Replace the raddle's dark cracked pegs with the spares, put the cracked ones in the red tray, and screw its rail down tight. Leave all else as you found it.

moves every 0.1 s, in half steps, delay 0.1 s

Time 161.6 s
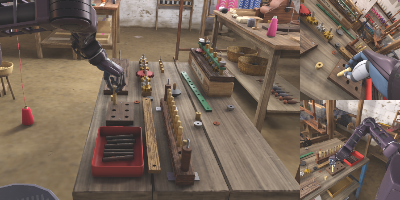C525 R475597475500600501600500506006t513529604i520548605m505547605r492534553l482533548e458522413

R537446494r500500498l501501498
R556458465r500500498l500500498
R564474431t500507498r500500498l500500498e471494428
R564488402i499497499r500500498l500500498e463508409
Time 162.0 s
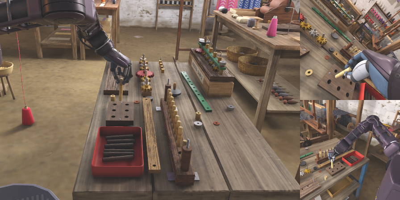C525 R483589471500600500600500506005t513529604i520547605m505547605r492534551l483533545e455518409

R560494392t501508498i499496499m500496499r500500498e459536400
R556498390t501509497m500495498r500501498l500501499e457558404
R556500390i499495498e454554413
R555500388t501510497i498494498m500494497e452548424
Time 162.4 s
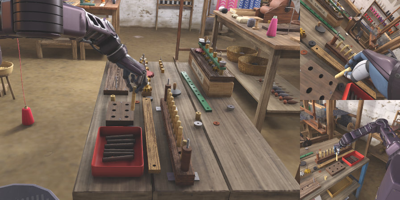C525 R495588451500600501600500506004t513530604i520547605m505547605r492534548l482534544e448523390

R555498388r499501499l500501499e456542438
R557500387e458532448
R557500387e466516463
R556500390e471514471
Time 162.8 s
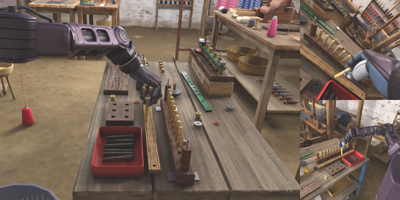C525 R506588430499600501600500506004t513530604i519547605m506547605r491535547l482535543e440531378

R555498391e479512480
R556498397
R559500405
R563502439
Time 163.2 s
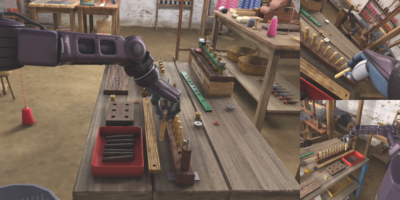C525 R517588409500600501600500506004t513530604i519547605m506547605r491535547l482535543e436533374

R562504471
R545508496
R526512502
R507510503
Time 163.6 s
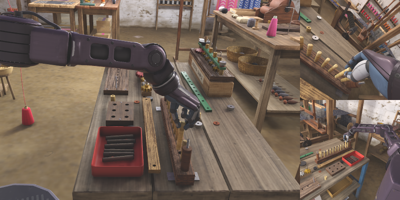C525 R527589403500600501600500506004t513530604i519547605m506547605r491535547l482535543e441533379

R501504502499502498500
hold
hold
R497498502
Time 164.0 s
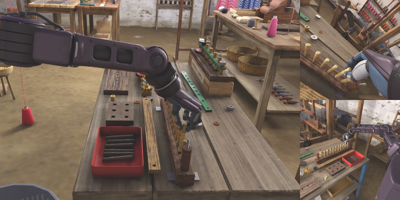C525 R528590403500600500600500505004t513530604i519547605m506547605r491535547l482535543e442533380

Rt500510497i499495498m499496498r500501499l501499501
hold
hold
Rl501499501
hold
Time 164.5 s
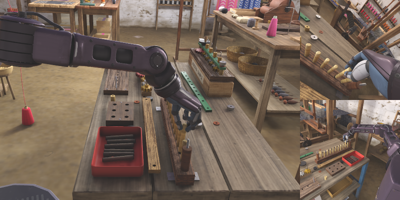C525 R528590403500600500600500505004t512530604i519547605m505547605r491536547l483533544e442533380

Rl501499501
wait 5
R499500503
R499502503
R499506503
R497508502
R497510502
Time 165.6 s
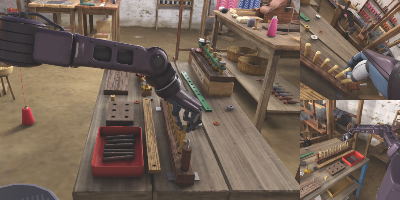C525 R528591404500600500600500505004t512530604i519547605m505547605r491536547l483533544e442534380

R497510502
R496510501
R496510501
R496510501
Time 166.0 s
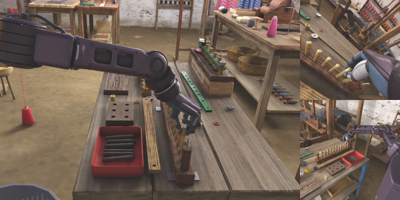C525 R528593404500600500600500505004t512530604i519547605m505547605r491536547l483533544e442534380

R496510501
R496512501
R494512499
R494510499
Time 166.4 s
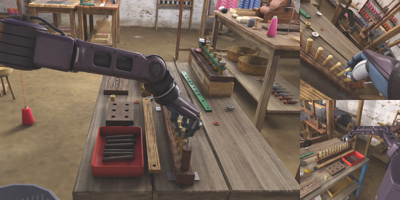C525 R527596403500600500600500505004t512530604i519547605m505547605r491536547l483533544e442535380

R496508501
hold
hold
hold
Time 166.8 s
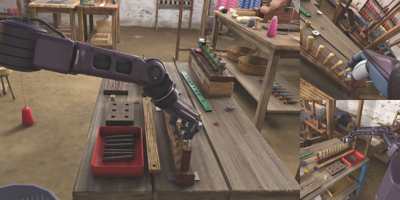C525 R527597403500600500600500505004t512530604i519547605m505547605r491536547l483533544e442536380

Rt500507498i499496499m500497499l500499501
Rt500503499i500499499m500499499l500500501
Rt500499500i500501500m500501500l500501500
Rt500497500i500503500m500503500l500501500
Rt500495500i500505500m500505500
Rt500482500i501519500m500519500r500499504l501499502
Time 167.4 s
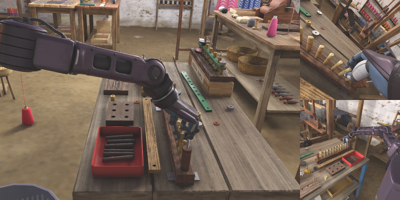C525 R527597403500600500600500505008t512528604i520548605m505548605r491536547l482533544e442536380

Rt500480500i500523500m500523500r500499503
Ri500518500m500518500r500498506l500500504
Rr500500503
Rt501497500r500500503l500500502
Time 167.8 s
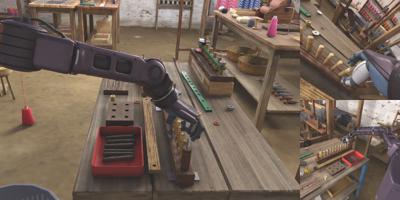C525 R527597403500600500600500505048t512510604i520570605m505570605r492535550l482532546e442536380

Rr500500502l500500501
Rl500500502
Rr500500502
hold
R498496501r500500501
R498482501r500499501
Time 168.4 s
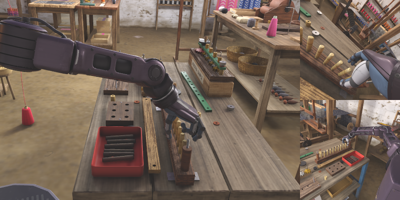C525 R527597403500600500600500505053t513507604i520572605m505572605r492535555l482533550e442536380

R495468503
R478458514
R456460527
R427470546
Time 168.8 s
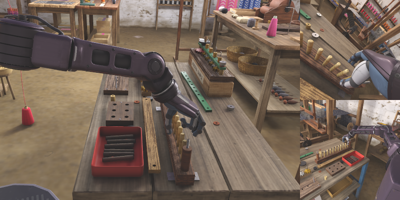C525 R526593404500600500600500505053t513507604i520572605m505572605r492534556l482533550e441534379

R410486563
R414498587e483496485
R434506607
R463512621
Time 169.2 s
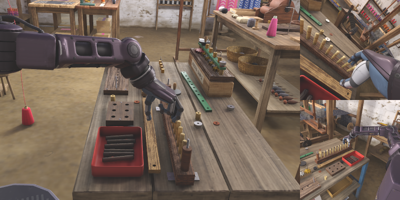C525 R511589414501600500600499505053t513507604i520572605m505572605r492534556l482533550e434534373

R483520622
R495536597
R499552563
R498554530
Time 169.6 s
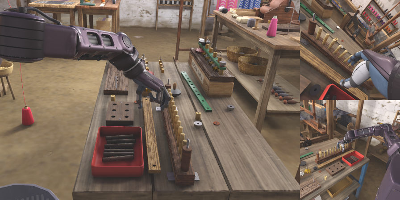C525 R507593436500600500600500505053t513507604i520572605m505572605r492534556l482533550e443532382

R498544511
R497524502
hold
hold
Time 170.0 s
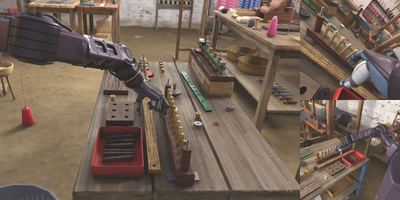C525 R507602440500600500600500505053t513507604i520572605m505572605r492534556l482533550e447534386

hold
R498520501500498500500t500506500i500495500m500495500
R498542501
R498554501i500495500m500495500e511518512
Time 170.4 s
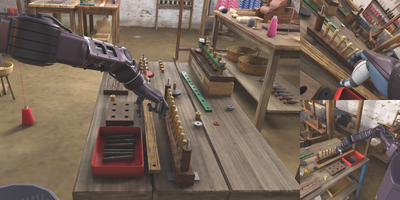C525 R507604439500600500600500506048t513509604i520570605m505570605r492534556l482533550e447535386

R498550501t500504500i500495500m500495500e509512513
R498538501t500504500i500495500m500495500
R498528501i500495500m500495500
R498512501t500504500i500495500m500495500
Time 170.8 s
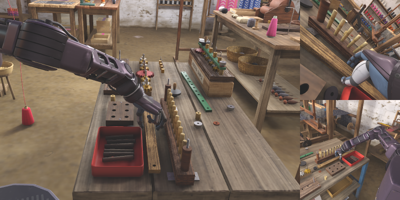C525 R507613439500600500600500506037t513514604i520563605m505564605r492534556l482533550e448538388

Rt500504500i500495500m500495500
Rt500504500i500495500m500495500
Rt500504500i500495500m500495500
Rt499500500i500499500m500499500
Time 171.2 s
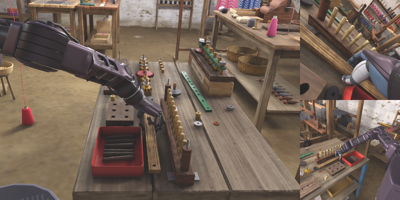C525 R507614439500600500600500506028t513518604i520558605m505558606r492534556l482533550e449538388

Rt500507499i500498499m500498499r500500499l501500499
Rt501514497i499495499m500495498r500500497l501500498
Rt501518496i499493498m500493497
Rt501516496i499492498l501500498
Rt501516496i499490498m500491497r500500498l501500498
R498490501r500500498
R498480501i499491498r500500498l500500498
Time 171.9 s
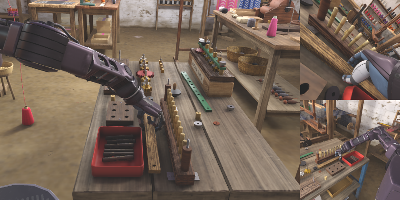C525 R507614439500600500600500506025t513519604i520557605m505557605r492534552l483533547e449538388

R498462501r500500498l500500498
R498448501
R498428501t502517495r500500498l500500498
R498416501
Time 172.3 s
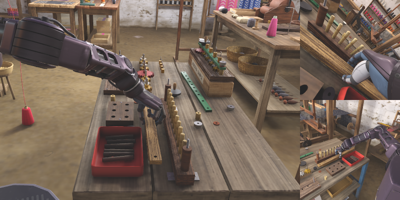C525 R507607439500600500600500506025t513519604i520557606m505557605r492533550l482533545e448536387

R498402504
R503396501r500501499l500501499
R524406496
R550426488
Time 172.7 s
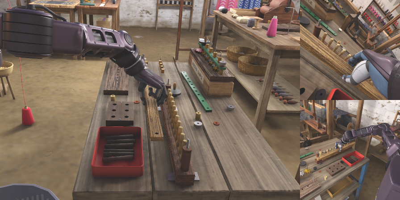C525 R507589439500600500600500506025t513519604i520557606m505557605r492534549l482533544e445531384

R571456484e518478527
R577482482t501517496r500501499l500501499
R566502487
R548510489
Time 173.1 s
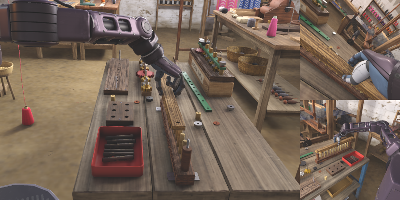C525 R520582436500600500600500506025t513519604i520557606m505557605r492535548l482534543e447526388

R527514494
R511512498r499501499
R500508500
hold
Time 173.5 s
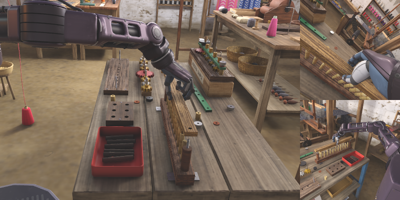C525 R526585435500600500600500506025t513519604i520557606m505557605r492536547l482535543e450528392

R498498501
hold
hold
Rl501499502
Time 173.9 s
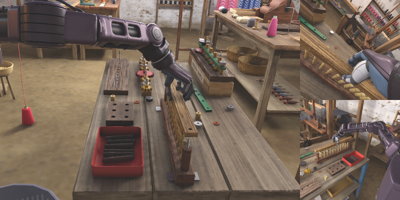C525 R526585435500600500600500506025t513519604i520557606m505557605r491536547l482535542e450528392

hold
hold
Rl501499501
Rl501499501
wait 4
R497500499500502500500
R497502499502502499500
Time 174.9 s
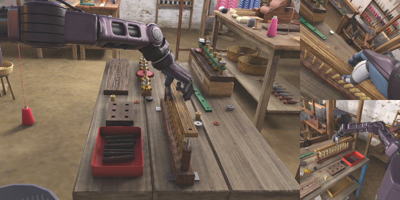C525 R526585435500600500600500506025t513519604i520557606m505557605r491536547l482533545e450528392

R496504498503502501500
R496502501503500501500
R496500501503500501500
R496500501
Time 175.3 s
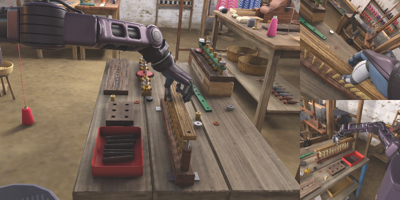C525 R526586435500600502600500505025t513519604i520557606m505557605r491536547l482533545e450529392

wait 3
R498498501
hold
R498500501
R498502501
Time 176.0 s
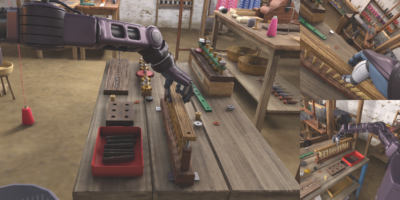C525 R526586435500600502600500505025t513519604i520557606m505557605r491536547l482533545e450529391

R498506501
R498508501
R498508501
R498508501
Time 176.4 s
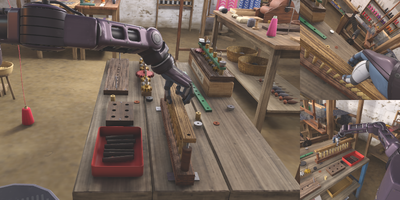C525 R526588435500600502600500505025t513519604i520557606m505557605r491536547l482533545e450529391

R498508501
R496508501
R496508501
R497510499
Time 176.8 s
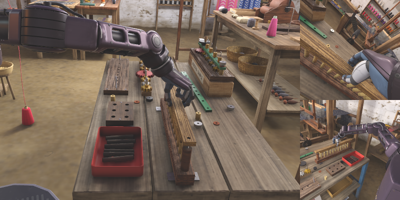C525 R526590435500600502600500505025t513519604i520557606m505557605r491536547l482533545e450530392

R498510501
R498508501
R497508502
R497508502
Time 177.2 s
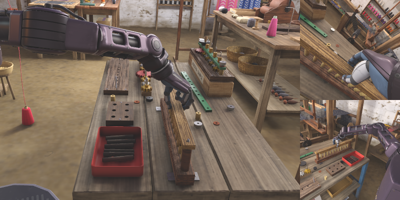C525 R526592435500600502600500505025t513519604i520557606m505557605r491536547l482533545e450531392

R497508502
R498504501
hold
R498498501
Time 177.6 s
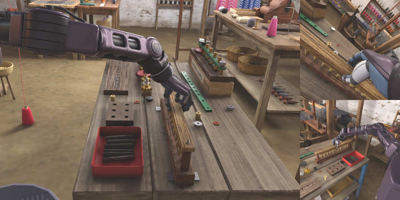C525 R526594435500600503600500505025t513519604i520557606m505557605r491536547l482533545e451532392

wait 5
Rt501512497i499494498m500494498l500499501
Rt500504500i500498500m500498500l500500501
Rt500499500i500501500m500501500l500501500
Rt500497500i500504500m500504500l500501500
Rt500495500i500507500m500506500r500500501
Rt500492500i500509500m500509500l501499502
Rt500495500m500506500r500498505l501500503
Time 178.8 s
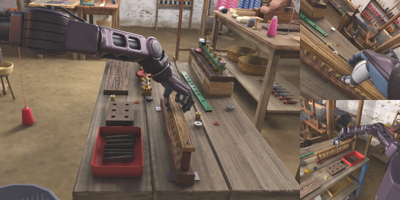C525 R526594435500600502600500505035t513515605i520562606m505562605r491536547l482533545e451532392

Rt500498500i500503500r500499503
Rr501497504l500500502
Rt500501500r500499504l500500502
hold
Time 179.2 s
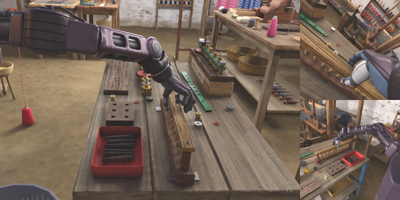C525 R526594435500600502600500505043t513511605i520567606m506566605r492534552l482533548e451532392

Rr500501503
R497496499l500500501
R496484501
R494470506
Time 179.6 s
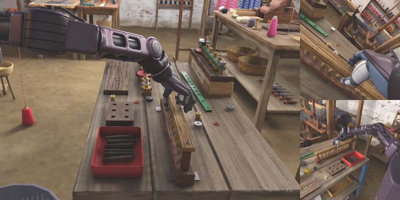C525 R526593435500600502600500505042t513512605i520567606m506566605r492534555l482533550e451532392

R484456523
R473452542
R456464568499498498500
R449482582497498499500
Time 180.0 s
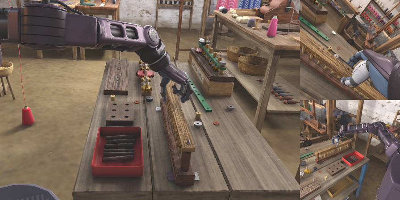C525 R523586439500600503600500505042t513512605i520567606m506566605r492534555l482533550e450529392

R451494578
R462498562497500499500
R476498536
hold
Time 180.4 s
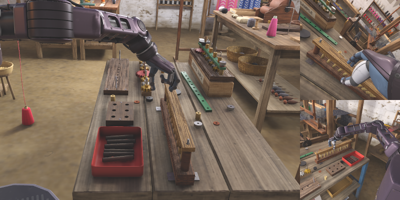C525 R515585453501600501600499506042t513512605i520567606m506566605r492534555l482533550e452527396

hold
hold
hold
Rt500497500i499504500m499495498
Rt500490501i497511501m499484489
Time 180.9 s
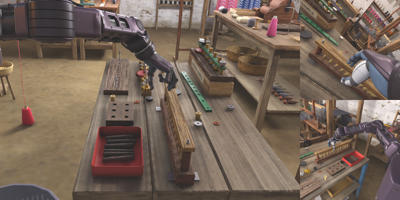C525 R514585453501600501600499506042t513512605i520567606m505566605r492534555l482533550e452526397

Rt500483500i495518500m499474474
Rt500481499i495518498m500476463
Ri495511497m501486470
Rt500493498i497505498m501496483
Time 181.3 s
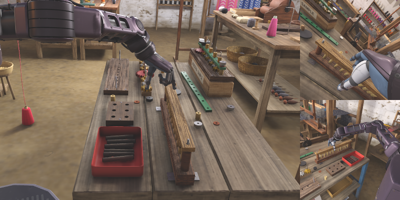C525 R514585453501600501600499506055t513494604i515586605m504538574r492534555l482533550e452526397

Rm501500493
hold
Rm500500499
R498498504t500509502i500491502
R496500515t500517502i500483502
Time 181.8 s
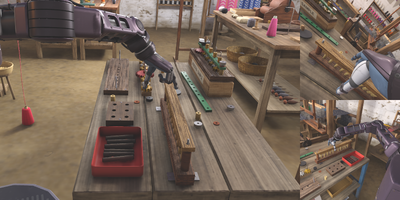C525 R514585453501600501600499506061t513490603i513589604m506537562r492534555l482533550e452526397

R494502531t500516501i500484501
R490504553t500511500i500489500
R486504569t500501500i500499500e521488553
R483506590t500509500i500491500m500500498r500500499l501500499
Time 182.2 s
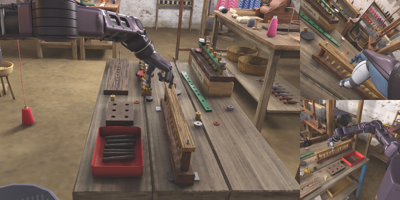C525 R514585457501600501600499506037t513505605i513573605m505537562r492534555l482533550e454526400

R481506604t500505500i500496500m500500499r500499500l501500500
R477510614t500511499i500491499m500500498r500500499l500500499
R479510613t500498500i500503500m500500501r500500501l500500501
R478518611
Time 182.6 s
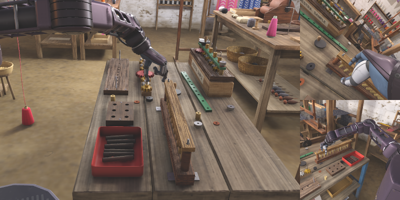C525 R510587477501600500600499506026t513513605i513565605m505537561r492534555l482533550e459525415

R480528603
R485558575
R490584543
R496592515
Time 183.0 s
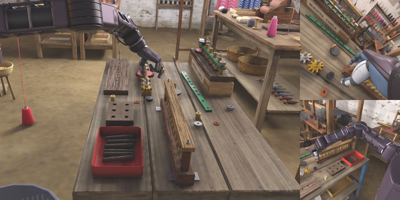C525 R507593496500600500600500506031t513510605i513569606m505537562r492534556l482533550e461529432

R498582504
R497560502
R496540501
R497522499
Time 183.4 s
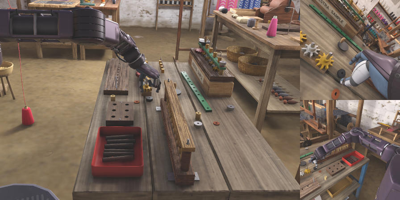C525 R507608498500600500600500506031t513510605i513569606m505537562r492534556l482533550e462538436

hold
hold
hold
R498510501t500505500i500495500
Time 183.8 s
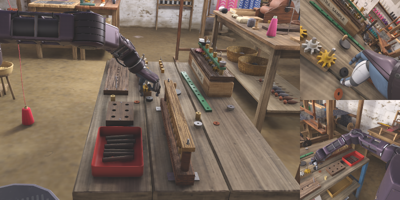C525 R507611497501600501600499506031t513510605i513569606m505537562r492534556l482533550e462540437

R498522501
R498526501i500495500
R498520501t500505500i500494500
R498510501t500505500i500494500
